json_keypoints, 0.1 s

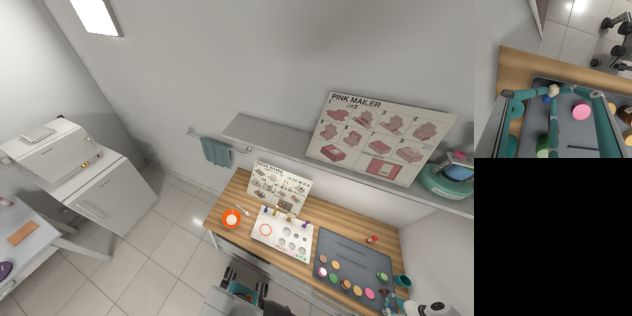R 305 -722 18, 3 8 -100, 35 93 8, 18, tips 0 -17 199, 15 10 199, -9 7 198. Base. Camera 52 14 1164, 62 25 -74, 36 -93 -1
{"arm": {"points": [301.6, -730.6, 137.6, 298.1, -739.3, 16.5, 311.6, -703.9, 19.5], "thumb": [0.0, -17.2, 199.0], "index": [14.9, 10.0, 198.7], "middle": [-8.8, 7.0, 198.1]}, "base": [0.0, 0.0, 0.000]}

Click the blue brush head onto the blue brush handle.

{"arm": {"points": [304.8, -721.4, 163.3, 302.3, -727.6, 42.9, 310.1, -705.7, 43.9], "thumb": [0.0, -7.0, 195.9], "index": [6.4, 0.8, 195.5], "middle": [-4.3, -1.1, 195.2]}, "base": [0.0, 0.1, 0.000]}
